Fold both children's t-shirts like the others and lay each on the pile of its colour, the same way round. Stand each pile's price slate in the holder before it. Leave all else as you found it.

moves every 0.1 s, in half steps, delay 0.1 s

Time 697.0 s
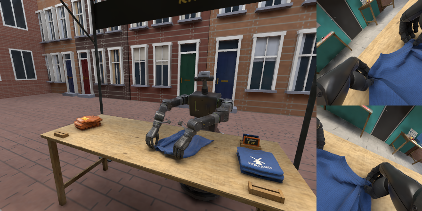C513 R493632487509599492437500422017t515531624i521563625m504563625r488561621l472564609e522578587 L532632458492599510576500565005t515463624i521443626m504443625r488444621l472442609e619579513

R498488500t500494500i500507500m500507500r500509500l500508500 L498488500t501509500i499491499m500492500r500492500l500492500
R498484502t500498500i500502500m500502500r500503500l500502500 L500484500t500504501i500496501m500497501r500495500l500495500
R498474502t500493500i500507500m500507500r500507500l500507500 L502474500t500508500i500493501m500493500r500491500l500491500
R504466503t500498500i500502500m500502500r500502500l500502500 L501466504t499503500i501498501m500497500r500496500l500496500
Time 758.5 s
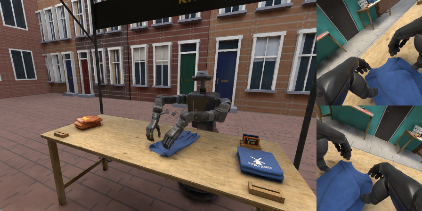C513 R496621495522597488439504421063t515508625i521586625m504586625r488586622l472588610e506570600 L518621472486597521577497564060t515491624i521416626m504415625r487416622l472414609e614580512

R501528496501500496500 L496528497502500498500
R502526500502500498500 L500526502
R502524502e505512491 L504524503
R502522502500500500500e503510492 L504522501500500500500
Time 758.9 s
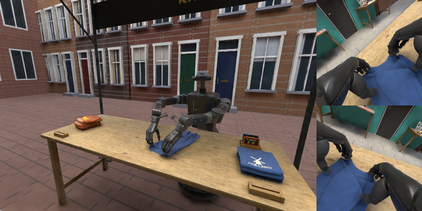C513 R495627494524596489440506421063t515508625i521586625m504586625r488587622l472588609e507573598 L517627471487597522577496564060t515491624i521416626m504415625r487416622l472414609e611582514

R502518502e503510496 L504518501
R502514502 L501512504
R502508502 L503506505
hold
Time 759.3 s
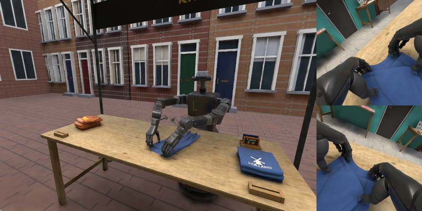C513 R495631494524596489440506421063t515508625i521586625m504586625r487587622l472588610e507575598 L517631471487597522577496564060t515491624i521416626m504415625r487416622l472414609e611584514

hold
L502498502
hold
hold
hold
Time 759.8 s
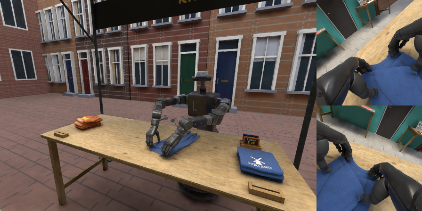C513 R495631494524596489440506421063t515508625i521586625m504586625r487587622l472588610e507575598 L517631471487597523577496564060t515491624i521416626m504415625r487416622l472414609e611584514

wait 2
R504496503 L503496505
hold
L505498505
hold
L504498503
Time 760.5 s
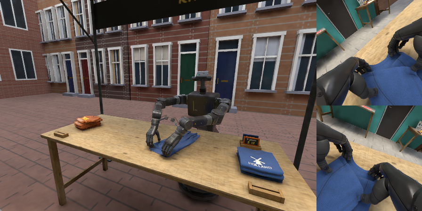C513 R496631494524596489440506421063t515508625i521586625m504586625r487587622l472588610e507575598 L517631471487597522577496564060t515491624i521416626m504415625r487416622l472414609e612584514

hold
R502502502 L501500504
R502506502 L501506504
R504512503 L501512504
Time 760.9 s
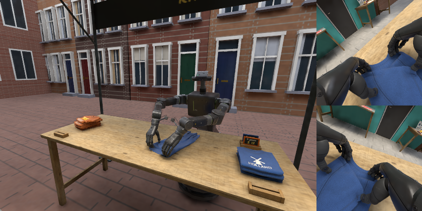C513 R496631494524596489440506421063t515508625i521586625m504586625r487587622l472588610e507575598 L517632472487597523577496564060t515491624i521416626m504415625r487415622l472414609e611585514

R504514501 L501512504
R506514501 L501512504
R504514501 L501512504
R504514503 L503514505
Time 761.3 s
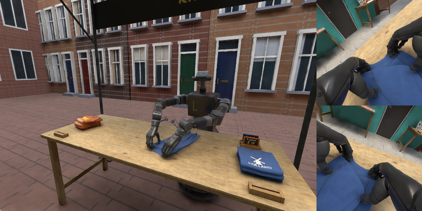C513 R496633494524596489439505421063t515508625i521586625m504586625r488586622l472588610e507576597 L517634472486597522577496564060t515491624i521416626m504416625r487416621l472414609e611586515

R504512503
L501510504
R504510503
Rm500501501 Lr500499501
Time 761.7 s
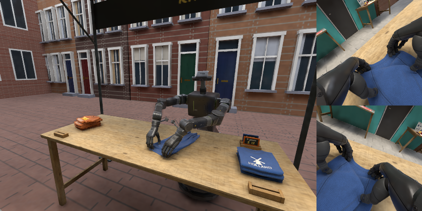C513 R496633493523597488439504421063t515508625i521586625m504586625r488586621l472588610e508577597 L517634472486597521577497564060t515491624i521416626m504416625r488416621l472414609e611586515

Rr499501501
R504508503
Rr499502501
hold
Rm500502500 L503510505r500498500
Rr500502500
Lm500499501
R503510505500500498500 L503510505502500500500r499498501
R503510505498500500500m499502501 L503510505499500504500
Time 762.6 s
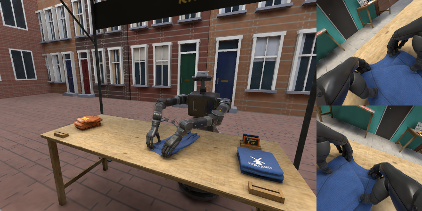C513 R496633494523597488439504421063t515508625i521586625m504586625r488586621l472588610e507577597 L517634472485597521577498564060t515491624i521416626m504416625r488415621l472414609e612586514

R503510505496500501500r500502501 L503510505497500504500
R503508505496498501500r499502501 L503510505495500503500
hold
R502508502500500500500 L504508503r500498500
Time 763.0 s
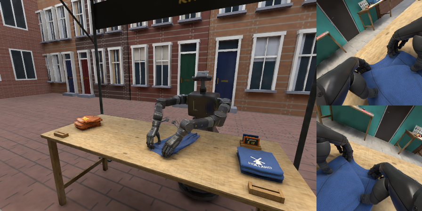C513 R496634494521597484440500420063t515508625i521586625m504587626r487587622l472588610e506577599 L517634472482597518576502564060t515491624i521416626m504416626r487414622l472414609e615588512

Rt500499500m500501500 Lr500499500
R502508502502500498500
Lt499500500
Rr500501500
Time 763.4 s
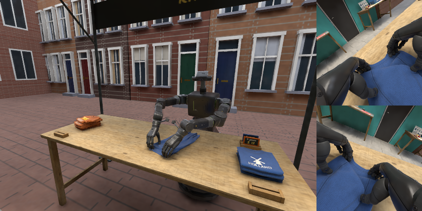C513 R496634494520597485440500420064t515507625i521586625m504587625r487587622l472588610e506577599 L517634472482597518577502564060t515491624i521416626m504416626r487414622l472414609e615588512

hold
Lr500501500
Lm500499500
R503508505i500499500m501500500r500495500l500497500 L503508505t500497500i500504500m500503500r500504500l500503500
R505508507t500510500i499494500m500497500r500494500l500494500 L505508507t500490500r500506500l500505500
R507508509t501520498i499489499m500494499 L507508507t501480498i500509499m500506499r500506500
R507508509t501527496i499486499m500492499r500495500l500497499 L507508507t502472495i500513498m500509498r500506500l500504500
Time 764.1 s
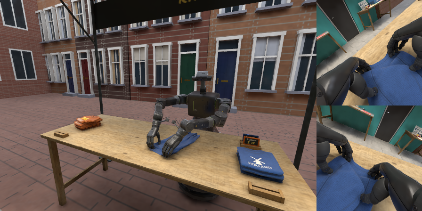C513 R497634494520597485440500420053t516515624i521580625m504584625r488583621l473582610e505576600 L518634472482597518577502564049t516483624i521420626m504418625r487419622l472418609e617588512

R507508509t501525495i500486499m500490499r500492500l500496499 L507508507t501475494i500513498m500510498r500507500l500505500
R507506509t501518495i500487498m500489499r500489500l500492499 L509508507t501482495i500512498m500510499r500510500l500508500
R509508509t501512497i500489498m500489499r500487500l500490500 L509508509t500489497i500509498m500509499r500511500l500509500
R509508509i500492499m500491500r499488500l500491500 L509508509t500494499i500507499m500507500r500511500l500508500
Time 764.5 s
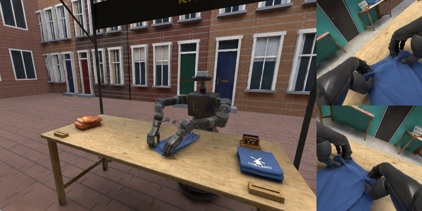C513 R498634495520597484440500420009t517542619i520562623m504570624r488572621l472573609e504576601 L518634473482597517577503564008t517457619i521437623m504432623r488427622l472428609e619588510

R509508509t500506499i500493499m500492499r499491500l500493500 L509508509t500494499i499506499m500507500r500510500l500506500
R507508509r499493501l500494500 L511508508t500495499i499505500m500506500r500508500l500505500
R509508509t500507498i500493499m500494499r500494501l500495500 L509510509t500493498i500506499m500506499r500507500l500505500
R509508511t500508498m500495500r500495501l500496500 L509510509t500492497i500507498m500506499r500506500l501505500
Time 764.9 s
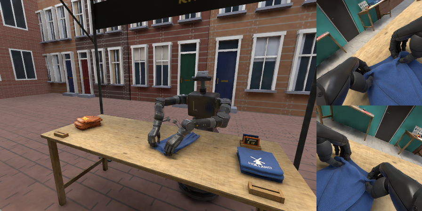C513 R499634496520597484440500420003t517543620i521559623m504563623r488563621l472565609e504575602 L519634475482597517577503564003t517456620i521439623m504437624r488435622l472435609e621589509

R509508511t500508497i500492498m500495500r500496500l500496500 L509510509t501491497i500508498r500505500
R507510509t501510496i500491497m500496499r500496500l500496500 L509510507t500490496m500505499r500505500l500503500
R507508509t501510496i500490497m500496499r500496500l500496500 L509510507i500509498m500505499l500502500
R509508509 L511510510t500489496r500504500l500502500
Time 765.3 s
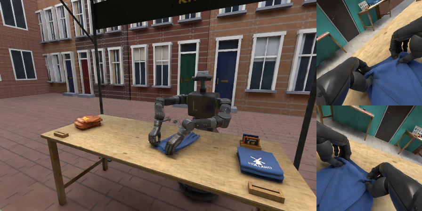C513 R500634497520597485440500420000t517544620i521559624m504560623r488559621l472561609e503575603 L520634475482597517577503564001t517456620i521439624m504439624r488439622l472438609e622589509

R507508509t500511496i499490497m500496500r500498501l500498500 Li500510497m500505499l500502500
Rt500512495i499489496r500498501l500498500 Lt501488495i499510497m500505499r500503500l500502500
Ri499488496m500496499r500498501 Lt500488495i499511497m500506499r500503500l500502500
Rt500513495m501496499r500498500l500498500 Lm501506498l500502500
L506512503t500487494i500512496r500503500
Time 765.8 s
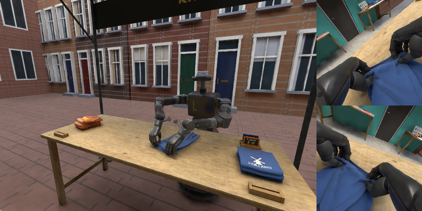C513 R500634498520597485440500420000t517544621i521559625m504558624r488556621l472557609e503575603 L521634476482597518577503564000t517456621i521440625m504441624r488442622l472442609e623589508

Ri499487496m500496499r500498500 Lt501486494m501506498l500502500
Rt500514494m500495499l500499500 Lm500506498r499503500
Ri499486495m500495498l500499500 L504512503502500498500i499512496
Rt501515493i499486495m500495498r499498501l500498500 Lt500485494
Rm500495498 Lm500506498
L506510503i499513496r500502500l500501500
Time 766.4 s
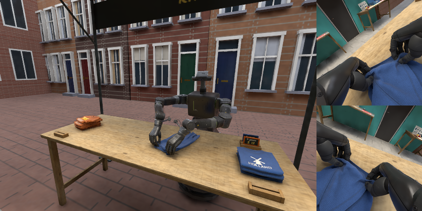C513 R500634498520597485440500420000t517544621i520559625m504557624r487553621l472555609e503575603 L521634476482597518577503564000t518456621i522440625m504442625r487444621l472443609e623589508

R503500506500502500500t501516493r501497499 L508502503t500485493i499514495m500507498
R503490508i500485495m501495498 L510492503500500500500t500484493
R505478511498502502500 L509480505l500501500
R505468511495500503500r500498499l500499500 L511468508498500502500m501507497r500502500
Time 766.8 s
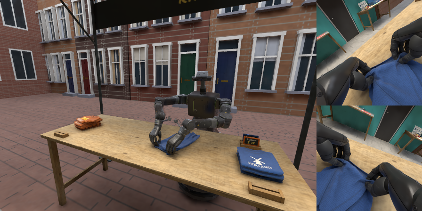C513 R500633498520597485439500421000t517544622i521558626m504556624r488551621l472555609e502574605 L522634476482597518577503564000t518456622i522440625m504442625r487446622l472444609e625589507

R508462513495500503500t501517492m500495498 L511460510t499490496i499511497m501505498l500501500
R508460515495500503500i498485494m500495498 L513460510497500504500t498496499i499507498m500504499
R512460516495500503500 L514460512497500504500
R510462518497500504500 L516462512497500504500t499495498i499508497l500501500
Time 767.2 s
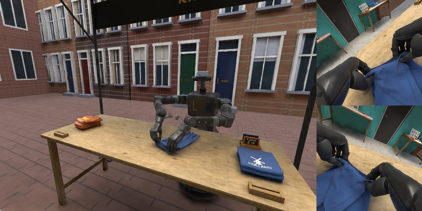C513 R502625501517597481439495421000t517544622i520558626m504555624r488551620l472554609e499570609 L524625478480597516577505564000t517457623i521441625m504443626r487447622l472445609e629586505

R516460518497500504500e494474515 L518460517497500504500t499494498r501501500
R519460523495500503500 L521460521495500503500i500507498
R523460523495500503500 L523460523495500503500
R525462526495500503500 L523462525495500503500e527482492
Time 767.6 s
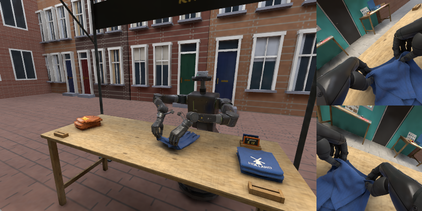C513 R505617505514596478439491421000t517544622i520558626m504555624r488551620l472554609e497565613 L528617482477596513577509564000t517458623i521442625m503444625r488447622l472446609e635584503

R527466526497500504500 L525466526495500503500r500501500
R527470526497500506500 L526470528497500504500l500501500
R527474526497500504500 L526474528497500504500
R526476528495500503500 L526474528495500503500
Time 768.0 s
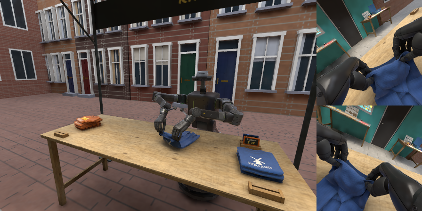C513 R510611509511596476440487421000t517544622i520558626m504555624r488550620l472554609e496561617 L532612486475596511576513564000t517458623i521442625m503444625r488448622l472446609e642581502

R526478528495500503500 L526478528495500503500
R526480528495500503500 L526480528t499493498
R525484526497500504500e498484512 L525484526497500504500
R523486525497500504500 L523486525i499507498
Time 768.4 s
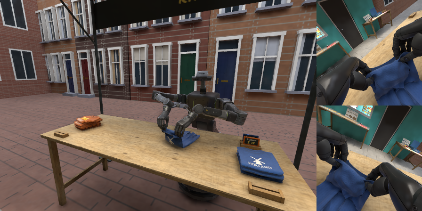C513 R515607515509596472440483422000t517544622i520558626m504555624r488550620l472554609e495559621 L537607492472596508575517563000t517458623i521442625m503444625r488448622l472447609e648581501

R521488523 L521490521498500502500t499492497m501504498
R518492519498500502500 L518490519498502502500r500501499
R510494512 L510494512
hold
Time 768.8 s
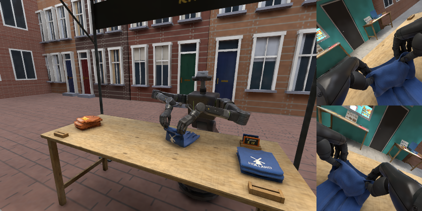C513 R519605518507595471440481422000t517544622i520558626m504555624r488550620l472554609e494557623 L541606496471595506576519563000t517458623i521442626m504444625r488449621l472447609e651581500

hold
hold
hold
hold
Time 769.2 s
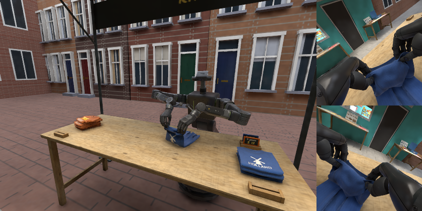C513 R519605518507595471440481422000t517544622i520558626m504555624r488550620l472554609e494557623 L541606496471595507576519563000t517458623i521442626m504444625r488449621l472447609e651581500

L500498502
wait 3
B496500500
B484501500
B467503500
B454505500
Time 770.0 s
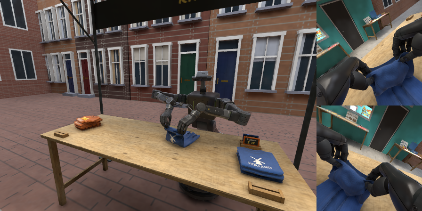C513 R522607522508596471440482422000t517544622i520558626m504555624r488550620l472554609e499557628 L544607500471596507576518563000t517458623i521442626m504444625r488449621l472447609e656581505

B448505500
B450505501
B460504501
B477502500
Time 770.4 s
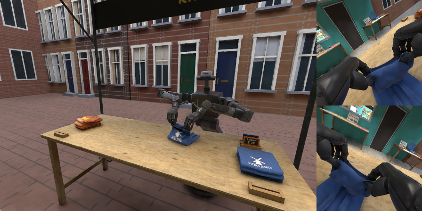C513 R539604539507595470441480422000t517544622i520558626m504555624r488550620l472554609e513557642 L560605516470595506576520563000t517458623i521442626m504444625r488449621l472447609e670581520

hold
hold
hold
L502494502
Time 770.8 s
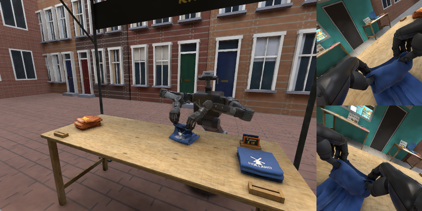C513 R538606539508595471440481422000t517544622i520558626m504555624r488550620l472554609e514558643 L560607516471595507576518563000t517458623i521442626m504444625r488449621l472447609e670581521

hold
hold
hold
hold
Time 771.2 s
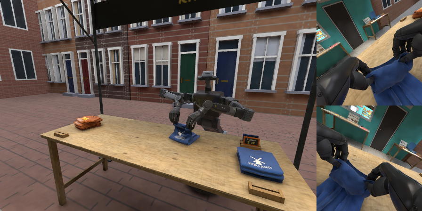C513 R539605539507595471440481422000t517544622i520558626m504555624r488550620l472554609e514557643 L561605516471595507576519563000t517458623i521442626m504444625r488449621l472447609e671581521

hold
hold
R507500509498500502500 L507500509498500502500
R510506514495500503500 L512506514495500503500
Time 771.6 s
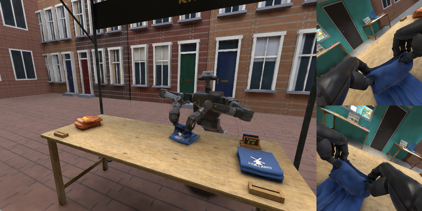C513 R539606539507595470440480422000t517544622i520558626m504555624r488550620l472554609e514557644 L561606517470595506576519563000t517458623i521442626m504444625r488449621l472447609e671581521

R514512516495500505500 L516512518495500505500
R516514518495500507500 L516514518493500505500
R519516521493500507500 L518516519493500507500
R521520523493500507500 L519516521493500507500
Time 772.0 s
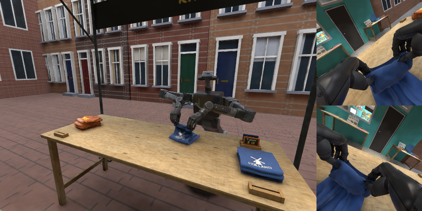C513 R542609543503594467441474423000t517544622i520558626m504555624r488550620l472554609e513560645 L563609520467594502575525561000t517458623i521442626m504444625r488449621l472447609e675584521

R521522523493498507500 L521520523493500507500
R519522521493498507500 L519520523491500507500
R517524521493500507500 L519524521491500507500
R517524521493500507500e501516496 L519524521493500507500
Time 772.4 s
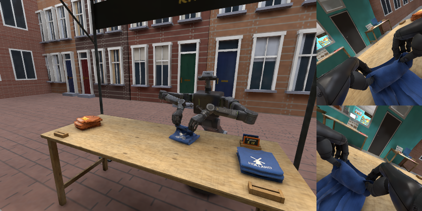C513 R545613546498592462443468424000t517544622i520558626m504555624r488550620l472554609e512564646 L567614524462592497573532560000t517458623i521442626m504444625r488449621l472447609e680588522

R520526519493500505500e498516498 L518526519495500507500
R518524519493500505500 L518524519495500505500
R516526516495500505500 L516524516493500505500
R512522514495500505500 L512522514493500505500
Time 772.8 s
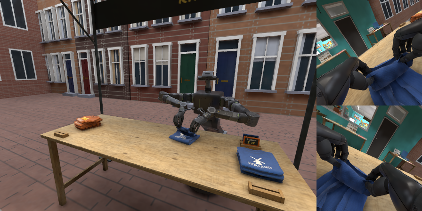C513 R549619550495590457445462426000t517544621i520558626m504555624r488550620l472554609e512568645 L570619527458590493572538558000t517458623i521442626m504444625r488449621l472447609e684593523

R512518512495500503500 L510520512495500503500
R509514511495500503500 L509516511497500504500
R505508507
L503502505
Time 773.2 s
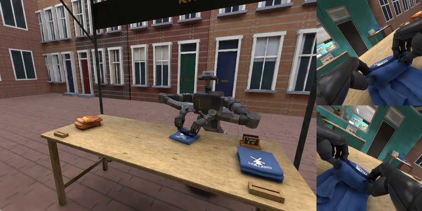C513 R550622551493589455446459427000t517544621i520558626m504555624r488550620l472554609e512571645 L572622529456589491571541558000t517458623i521442626m504444625r488449621l472447609e687597524

R502498502
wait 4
R498498502
hold
hold
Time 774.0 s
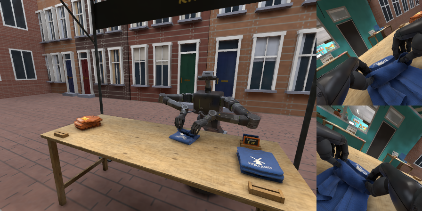C513 R550622551493589455446459427000t517544621i520558626m504555624r488550620l472554609e511571645 L572622529455589491571541557000t517458623i521442626m504444625r488449621l472447609e687597524

hold
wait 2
R505506505502500500500t501515493 L503504505500500498500t499493498m500503499
R511512510502502498500t500506498i500491497m500499500r500504501l500503500 L509512509501500496500t499499499i500504498m500501499r500497500l500497500
R512512514505502495500t499494502i501500499m500504501r500509501l500507500 L510514512503500494500t498507501i500499500m500496500r500491500l500493500e502496498
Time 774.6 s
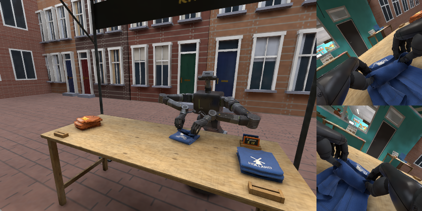C513 R551624553493590456445460427000t517543622i520558626m504556625r488553621l472555609e512572644 L573624530457590491571540558001t517459623i521442625m504444625r488447621l472445609e687597524

R512508514507500493500t498490503i501502500m500505501r500509501e500494500 L512508512507500495500i500500499m500498500r500493500
R512504514509500493500t498483503i501508500m500510501r500512500l500510500 L512502514509500493500t498512501i500493500m500492500r500490500l500491500
R514500514509500491500t499491501i500503500m500503500r500503500l500504500 L514500516510500489500t499507501i500498500m500498500r500497500l500496500
R516498516512500490500t500492500i500506500m500506500r500506500l500507500 L516500516512500488500t500508500i500493500m500493500r500493500l500492500
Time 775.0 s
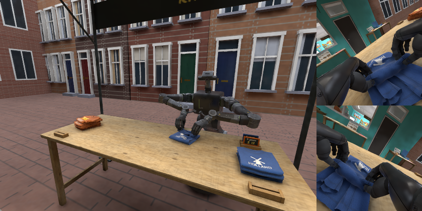C513 R554626555498593462443468425019t515529625i521563625m504563625r488563621l472564609e512571644 L576626533463593497574532560017t515470625i521438625m504438625r488438621l472437609e687595524

R514498518514500488500t500500499i500501500m500501500r500501500l500502500 L516498516514500488500t500502500i500498500m500498500r500498500l500497500
R516498518514500486500t500495500i500506500m500506500r500507500l501507500 L516496518514500486500t500506500i500493500m500493500r500493500l500492500
R517496521514500486500t500498500i500502500m500502500r500503500l501503500 L517496521514500486500t500501500i500498500m500498500r500498500l501498500
R521496521514500486500t500493500i500507500m500507500r500507500l500508500e500484502 L519496523514500486500t500506500i500493500m500493500r500493500l501493500
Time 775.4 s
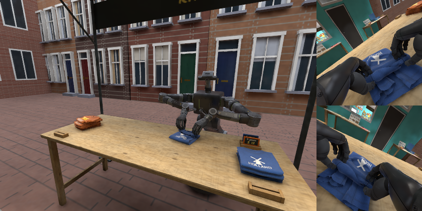C513 R557626559506595470440480422026t515526624i521567625m504568625r488568621l473570609e512569645 L579626536470595506576520562026t515474625i521433625m504432625r488432621l472430609e687592523

R523496523514500486500t500498500i500502500m500502500r500502500l500502500e500482502 L523494523512500488500t500501500i500498500m500499500r500498500l500498500
R523494523512500488500t500493500i500507500m500507500r500506500l500506500 L523494525512500488500t500507500i500493500m500494500r500493500l500493500
R525494526512500490500t500498500i500502500m500502500r500502500l500501500 L525494526512500490500t500502500i500499500m500499500r500499500l500498500
R524494528509500491500t500493500i500507500m500507500r500507500l500507500 L525494526509500491500t500507500i500494500m500493500r500494500l500493500
